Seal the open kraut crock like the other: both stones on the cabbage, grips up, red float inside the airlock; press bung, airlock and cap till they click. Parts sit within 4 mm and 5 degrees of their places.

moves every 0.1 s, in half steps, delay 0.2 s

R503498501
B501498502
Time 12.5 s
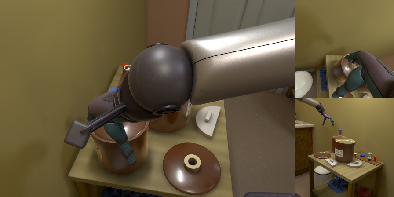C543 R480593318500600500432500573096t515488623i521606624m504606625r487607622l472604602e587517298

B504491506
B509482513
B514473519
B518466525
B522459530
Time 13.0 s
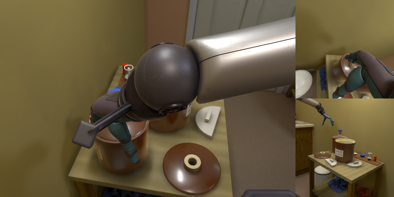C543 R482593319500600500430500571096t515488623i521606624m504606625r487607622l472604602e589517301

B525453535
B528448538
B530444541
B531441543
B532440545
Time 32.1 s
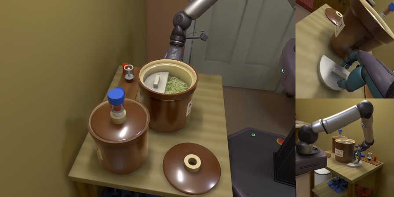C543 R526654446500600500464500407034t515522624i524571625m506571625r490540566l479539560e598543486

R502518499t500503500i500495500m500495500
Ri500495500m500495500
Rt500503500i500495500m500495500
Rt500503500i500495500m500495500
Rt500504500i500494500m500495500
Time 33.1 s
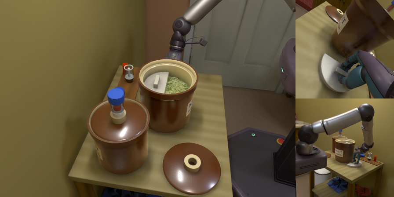C543 R526659446500600499463499407013t515529625i524556626m507556626r490540566l479539560e596547487

Rt502523492i498489496m499492495r500500497
Rt502523492i498489496m499491495l501500497
Rt503523492i498487496m499490495r500500497
Ri497487495r500500497l501500498
Rl500500498
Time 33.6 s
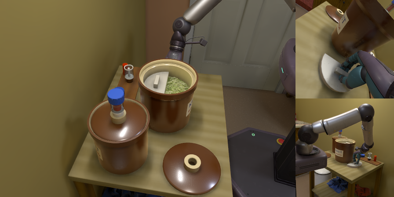C543 R526659446500600499463499407010t515531624i524555626m506556625r490540563l479539557e596547487

Ri497488495m500490495r500500497l500500498
R501500497
Rt503524491r500501497l500501498
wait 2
R502478499500502500500t503523492r499501498l500501498
R504452498500506500500
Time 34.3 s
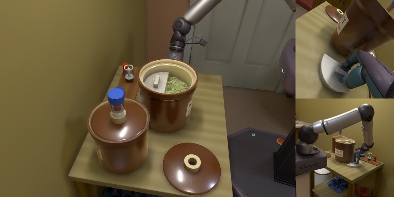C543 R526659445500600499463500407010t515531624i523555626m506555625r490540558l479540553e596547487

R515416494500518500500
R528388490500532500500r500502499l500501499
R539382485502542499500
R543386483502546499500
R543398483502548499500
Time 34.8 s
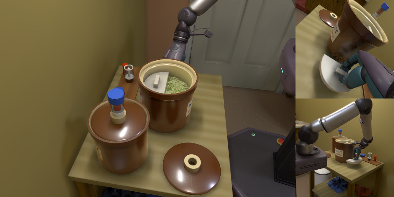C543 R529645444500600499452500412010t515531624i523555626m506556625r490542556l478542551e601537485

R542404482500548500500
R540408482500548500500
R540412481500546500500
R538414477500546500500
R534416472500546500500
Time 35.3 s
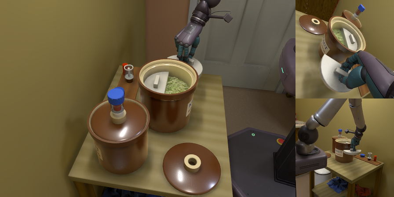C543 R539622440500600500422500437010t515531624i523555626m506556625r490543556l478542551e622511469

R523418464500546500500
R510424454502546499500
R492438442501546497500
R477454433501546497500m500491496
R464468433500542500500
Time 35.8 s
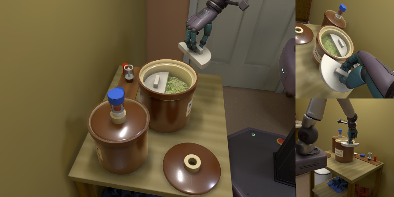C543 R542607432501600501406501467010t515531624i523555626m506556625r490543556l478542551e634498443

R457480436500540500500
R455488437498536501500e465502461
R452494436498536501500e457504466
R450498435499534503500e452508464
R449500433501534502500
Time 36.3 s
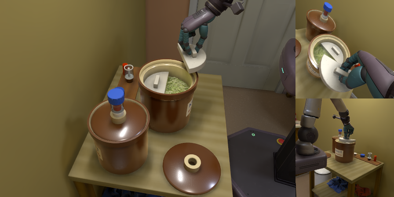C543 R534603418502600500400502496010t515531624i523555626m507556626r490543556l478542551e629497430

R447504429501534502500
R455508437501528502500
R472514460501518502500
R490514482
R500508496
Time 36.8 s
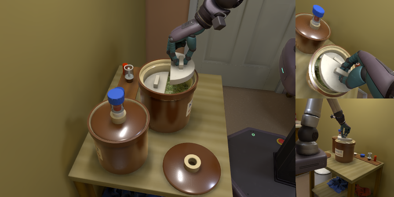C543 R523606405502600500401502517010t515531624i523555626m507556626r490543556l478542551e618499421

hold
hold
R503496501
hold
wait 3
R503496503
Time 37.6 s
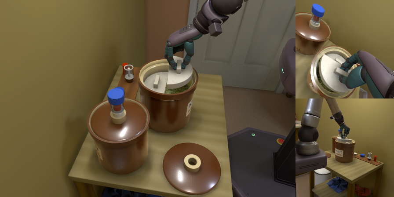C543 R523607404501600500402501518010t515531624i523555626m507556626r490543556l478542551e617500420

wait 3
R503502503498506501500
R503510503497510503500
R503520503499510503500
R503528501
R503538501
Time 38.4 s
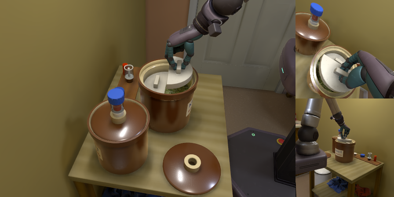C543 R523609405500600499402501522010t515531624i523555626m507556626r490543556l478542551e616500418

R503546501
R503550501
R503550501t504523492m498490495
R503544501
R504536500
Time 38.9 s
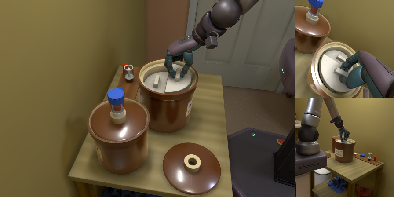C543 R523618405500600500403500523010t515531624i523555626m507556626r490543556l478542551e610503412

R504526500
R503516501
R503508501
hold
hold
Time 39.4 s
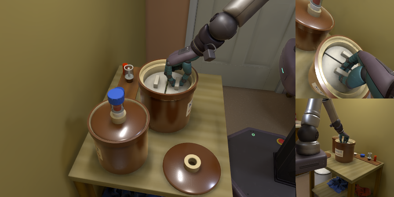C543 R523625405500600499403500523010t515531624i523555626m505556625r490543556l478542551e607506406

hold
R503496501
R503492501
R504492500500494500500
R505492498498490501500
R506498499
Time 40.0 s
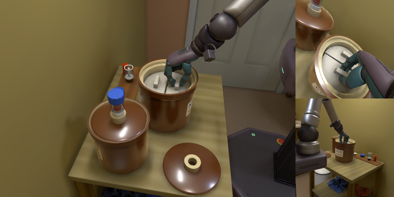C543 R523625404500600500403500522010t515531624i523555626m505556625r490543556l478542551e607506407

R504502500
R503504501
hold
Rt503524492i498487495m501492496
hold
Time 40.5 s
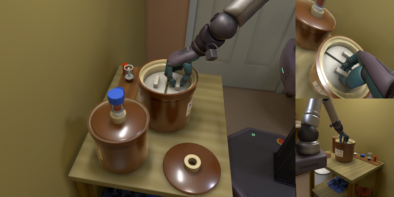C543 R523625404500600499402500519010t515531624i523555626m505556625r490543556l478542551e607506407

hold
R503502501t501512496i498494497m499496498
R503498501t499500500i499500500m499500500
R503484501t500498500i500502500m499502500
R502462495500498500500t500496500i500504500m499504500
R496438471501490502500t500491499i501513499m499512499r500499502l500499501
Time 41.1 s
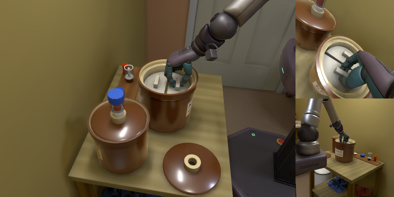C543 R523625404500600499402500519012t515529625i524556626m506557626r490543556l478542551e608505408

R493424440500478500500t500479499i500524500m500523500r500497503l501497503
R495430408502468499500t500473500i500531500m500527501r500498506l500499504
R502448385502462499500t500482500i499523500m501523500r500499504l501498504
R514480372500458500500r500500503l501499506
R524512370500454500500r500500502l501499504
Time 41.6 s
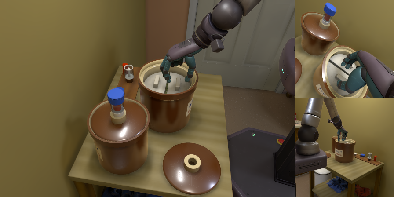C543 R522613393500600500400500506062t515506625i524584626m506582626r490540560l478540554e612502417

R530546378500452500500r500500502
R531570386500452500500r500500502l500500501
R532588399498454501500r500500502l500500501
R532602409498454501500r500500502
R531612421500456500500r500500502
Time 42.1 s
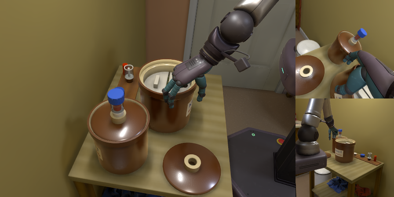C543 R527620367500600501404500472074t515502624i524591626m506591625r490540564l479539559e605507409

R529616431500460500500
R525616441500468500500
R519608453499478503500e499582363
R511586471499488503500e502572390
R505560487e502556425
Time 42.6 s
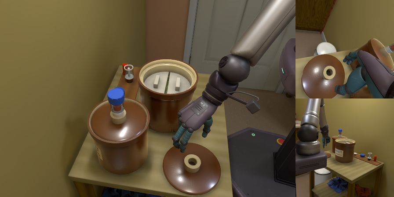C543 R532642352501600501415501447074t515502624i524591626m506591625r490540566l479539559e599517390

R501532497e500532461
R503514501500500500500e501516482
hold
hold
hold
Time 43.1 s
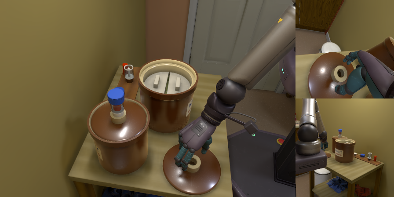C543 R533655348500600500418500443074t515502624i524591626m506591625r490540566l479539559e599528374

hold
R500512500t500506500i500496500m500495500
R497526499
R499534498t500506500i500496500m500495500
R499528498498502501500t500505500i500496500m500495500
R500518500t500505500i500496500m500495500
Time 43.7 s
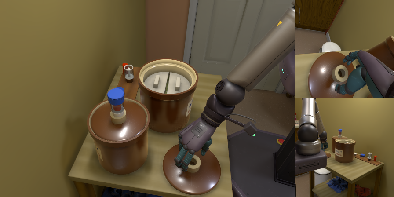C543 R533657348500600501418501443066t515507624i524588626m506587625r490540566l479539559e598531372

Rt500505500i500496500m500495500
Rt500504500i500496500m500495500
Rt500504500i500495500m500495500
R503498501t500504500i500495500m500495500
Rt500499500i500495500m500495500
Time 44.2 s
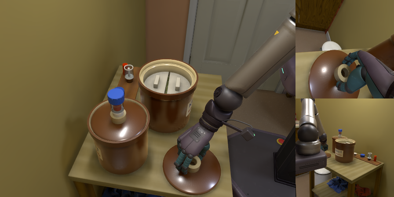C543 R533661347500600500418500443053t515513624i524582626m506580625r490540566l479539559e598533370

Ri500495500m500495500
Ri500495500m501500500
Ri500494500m500501500
Rt501505500i500497499m500497499
Rt501516498i499493498m499491497r500500498l500500498
Rt502527495i499488497m500486496r500500497l501500497
Rt502529494i498485497m500485496
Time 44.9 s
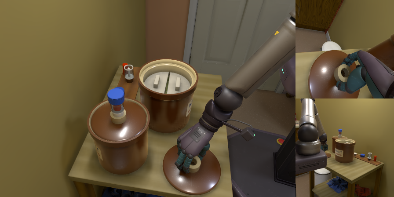C543 R533661347500600500418500443045t515515624i524574625m506575625r490540566l479539559e598533370

Ri498485497m500485496r500500497l501501497
R503486501i498484497m499484496r500500497
R502464504t502528493l500500498
R502430505500498500500r500500497l500500498
R501392506500494500500
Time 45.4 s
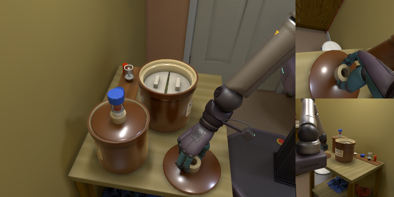C543 R533660348500600500418500443043t515516624i524573625m506574626r490540561l479540555e598532371

R501380506t502529493i498486497r500501497l500501498e499412618
R501398506500494500500e496432611
R502424504e488456597
R504446505500496500500i499485496r499501498l500501499e472476606
R502450505499496503500e456486628
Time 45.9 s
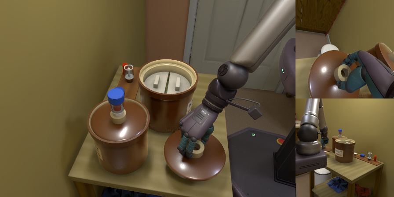C543 R533640349501600500420501440043t515516625i523573626m506574626r490541558l479540552e598517391

R501448506e458496628
R503430507501494502500r500502499l500501499e473496628
R507402510502492499500e488492638
R503380523500488500500e502492643
R496370537499488498500e513496640
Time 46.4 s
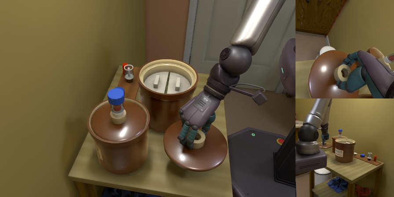C543 R532628350499600501421500438043t515516625i524573625m506574626r490543556l478542551e592513417

R487378556500486500500e518502632
R479396577500488500500e518512625
R473422597500488500500e514522623
R467448615500488500500e512534622
R462470623500488500500e507546617
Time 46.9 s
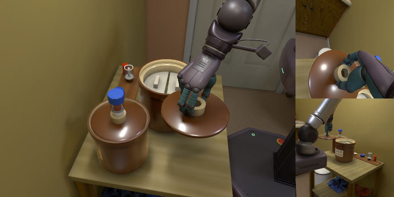C543 R529606363499600501427501432043t515516625i524573625m506574626r490543556l478542551e596513446

R460486629500488500500e507554611
R460496629500488500500
R461506631500490500500
R463510621500492500500
R469516608500492500500
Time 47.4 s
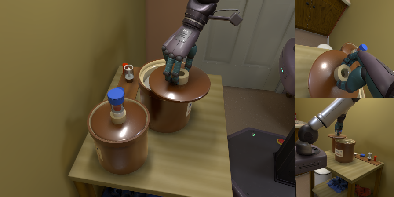C543 R520603390499600501433501426043t515516625i524573625m506574626r490543556l478542551e598524469

R478516579
R490518546
R497514519
Rt501530493i498486497
hold
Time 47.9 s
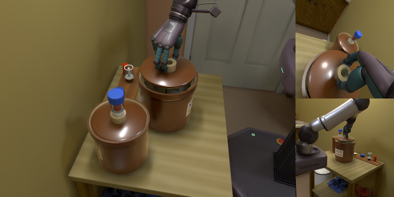C543 R515608405499600501436500423043t515516625i524573625m506574626r490543556l478542551e599533479

hold
hold
R502502499
R501510497499500503500
R501522497
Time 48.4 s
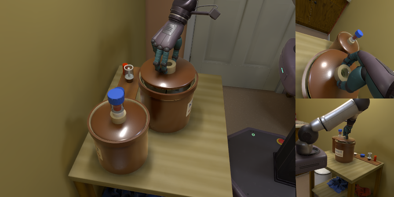C543 R515609405499600501436501423043t515516625i524573626m506574626r490543556l478542551e599533479

R501526497
R502524499
R503516501
R503506501
hold
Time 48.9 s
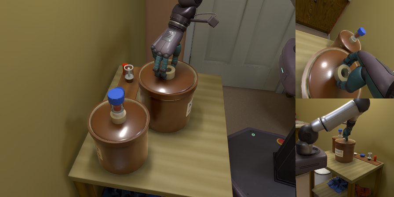C543 R514615405498600501436500423043t515516625i524573626m506574626r490543556l478542551e597535479

hold
R503504501t501522495i499489497m500489496
R503500501t500508499i500496499m500496499
R503486501t500499500i500501500m500501500e502504505
R499470503t500497500i500503500m500503500
R480460509501494502500t500495500i500505500m500505500
R454458516504486505500t500491500i499513500m500511500r500498504l501498503
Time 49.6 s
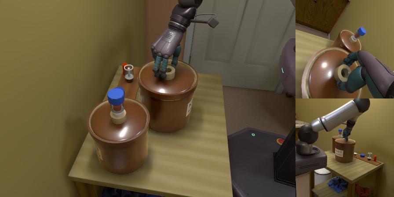C543 R514613405499600501436500423047t515513625i524575626m506576626r490543556l478542551e597535480

R420476526506476508500i499510500m500509500l500499503
R394492533507468510500t500497500i500506500m500505500r500498507l500499504
R384514535508462514500t500502500r500500504l500499502
R387534532509458516500r500500503l501498504
R399556529508458518500r500500502e424608470
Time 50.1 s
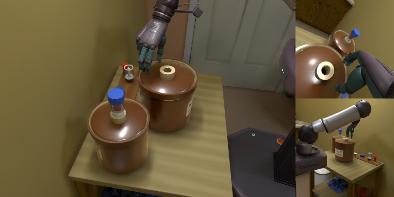C543 R497609410492600504450500413065t515506625i524586626m506586626r490541562l478541555e587546479

R409572527508456518500r500500502l501499503
R425588522506456519500r500500502
R437602516506456519500r500500502l500500502
R455616511504458518500
R471624504502458519500r500499501
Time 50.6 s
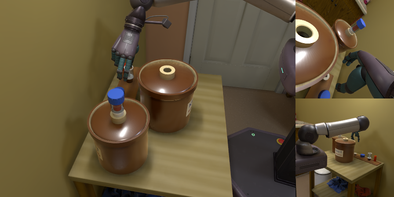C543 R477625415478598504480500402063t515508625i524586626m506585626r490541565l479539559e573569471

R491624500501462517500
R505616496500468515500e493588488
R509592496500480511500
R507566497501488506500
R504536498
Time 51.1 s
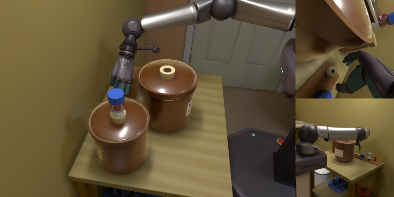C543 R473648415468595498505500400063t515508625i524586626m506585626r490540566l479539560e569584467

hold
hold
hold
hold
R499474513t500502500i499499500m500498499
R495452524500502500500t501509500i499495500m500495499r500500498l500501498
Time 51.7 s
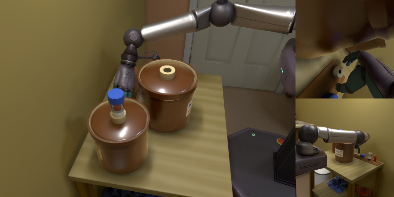C543 R474655415466594497509500400063t515508625i524586626m506585626r490540566l479539560e569590466

R492440532499512498500t500503500i500498500m500498500r500500499l501500500
R491446530500524496500t501510499i500494499m500495499r500501498l501500498
R493458523500536496500t500496500i500501500m500502500r500500501l500500501
R495470518500542496500i500502500l500500501
R497478512499546494500
